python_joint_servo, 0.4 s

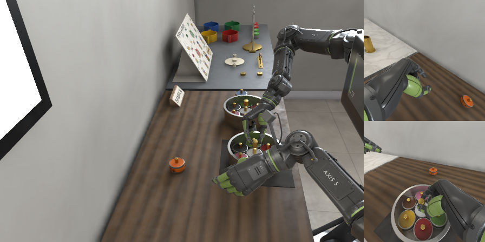R joints 76 57 -105 132 18 -37 113, 383 -51 89, -5 63 -78, 99 15 5, 7, tips 19 32 124, 18 62 126, 7 46 63, -10 43 56, -22 42 51. L joints 41 65 -50 136 17 -78 134, 491 240 186, 61 -46 -64, -61 -79 -1, 13, tips 15 -27 124, 15 -66 125, 7 -44 74, -10 -40 66, -21 -39 60. Torso joints 464. Base. Camera 466 875 778, 15 -83 -54, -99 -13 -7
right.servo_j([1.324, 0.991, -1.841, 2.313, 0.306, -0.645, 1.973])
right.gripper.move(0.007)
right.move_thumb(0.019, 0.032, 0.124)
right.move_index(0.018, 0.062, 0.126)
right.move_middle(0.007, 0.046, 0.063)
right.move_ring(-0.010, 0.043, 0.056)
right.move_little(-0.022, 0.042, 0.051)
left.servo_j([0.724, 1.135, -0.865, 2.370, 0.305, -1.357, 2.337])
left.gripper.move(0.013)
left.move_thumb(0.015, -0.027, 0.124)
left.move_index(0.015, -0.066, 0.125)
left.move_middle(0.007, -0.044, 0.074)
left.move_ring(-0.010, -0.040, 0.066)
left.move_little(-0.021, -0.039, 0.060)
torso.move(0.464)
base.move(0.000, 0.000, 0.000)

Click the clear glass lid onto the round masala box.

right.servo_j([1.299, 0.984, -1.837, 2.296, 0.284, -0.638, 1.977])
right.gripper.move(0.000)
right.move_thumb(0.023, 0.070, 0.105)
right.move_index(0.024, 0.025, 0.105)
right.move_ring(-0.010, 0.044, 0.056)
right.move_little(-0.021, 0.042, 0.051)
left.servo_j([0.725, 1.133, -0.865, 2.367, 0.306, -1.355, 2.335])
